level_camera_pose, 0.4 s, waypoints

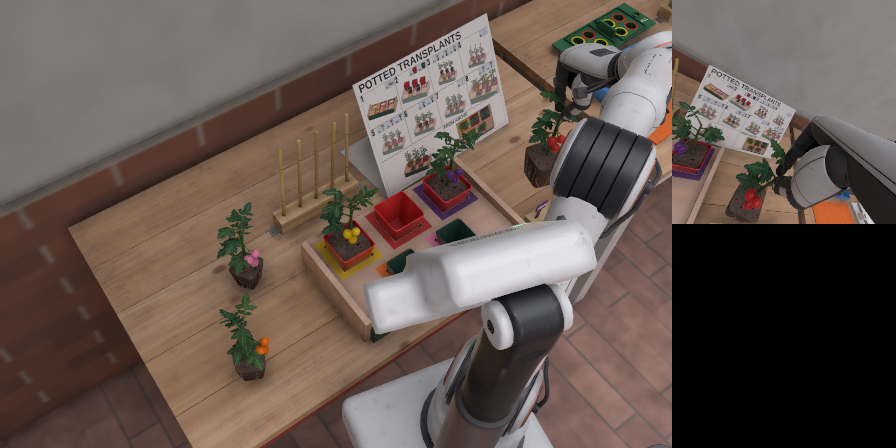R 467 1000 1001, 0 100 9, -27 -9 96, 0, tips 21 53 176, 23 77 178, 9 64 89, -14 61 80, -31 60 72. Base. Camera 2119, 0 82 58, 100 0 0
R617750500500600509473491596000t500500500i500500500m500500500r500500500l500500500 B500500500

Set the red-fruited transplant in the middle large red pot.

R597736477498600507464493593000t501509497i502490496l501500500
